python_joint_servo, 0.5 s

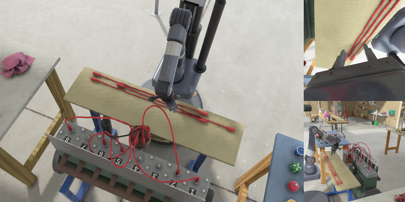R joints -8 15 97 15 79 49, 374 99 122, -22 22 -95, -72 -69 0, 55. Torso joints 375. Base. Camera 1100 217 1419, -47 -15 -87, -37 93 4
arm.servo_j([-0.133, 0.264, 1.698, 0.260, 1.380, 0.862])
arm.gripper.move(0.055)
torso.move(0.375)
base.move(0.000, 0.000, 0.000)

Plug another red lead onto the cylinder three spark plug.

arm.servo_j([-0.164, 0.268, 1.785, 0.534, 1.294, 1.087])
